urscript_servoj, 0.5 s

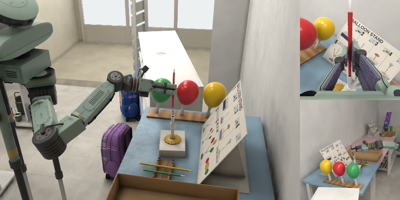R joints 59 86 -72 133 -145 59 33, 787 120 255, 91 36 -21, 42 -77 48, 6. Torso joints 619. Base. Camera 1059 -1065 877, -26 84 -48, 96 29 -2
servoj([1.0318, 1.4962, -1.2548, 2.3217, -2.5363, 1.0353, 0.5784])
rq_move(242)
set_torso([0.619])
set_base([0.000, 0.000, 0.0000])

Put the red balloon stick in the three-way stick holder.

servoj([1.0415, 1.4909, -1.2721, 2.3256, -2.5622, 1.0127, 0.5820])
rq_move(255)
set_base([0.000, 0.000, 0.0001])
